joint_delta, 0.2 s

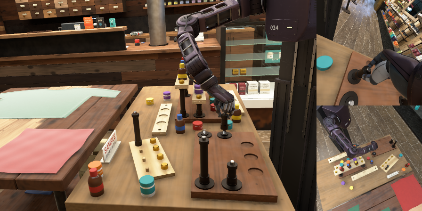R joints 75 28 -109 88 117 -48 -75, 412 -7 107, -1 -1 -100, -46 89 -1, 11, tips 13 23 104, 12 55 105, 6 37 52, -9 36 47, -18 35 43. Torso joints 775. Base. Camera 1058 610 477, -48 -81 -34, -84 54 -7

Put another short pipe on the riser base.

R496496502490504494495489t503532485i507468484m500500500r500499500l500500500 B500500500
